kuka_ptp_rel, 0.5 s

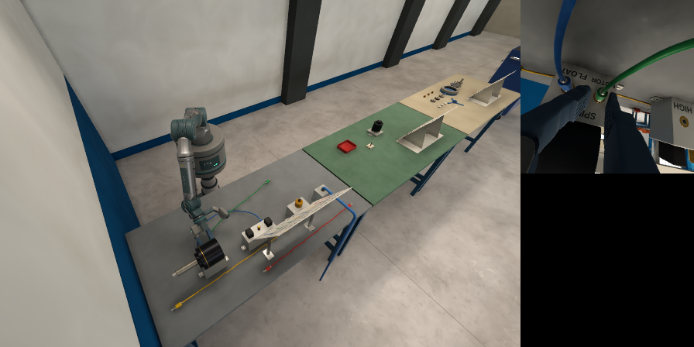R joints 24 61 89 -57 -29 33, 775 -220 65, 78 10 -62, -13 99 -1, 28. Torso joints 281. Base. Camera 1374 -310 1196, -60 36 -72, 50 87 2

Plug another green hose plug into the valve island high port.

PTP_REL {A1 -1.16, A2 -8.40, A3 15.17, A4 -0.88, A5 -6.14, A6 -6.97}
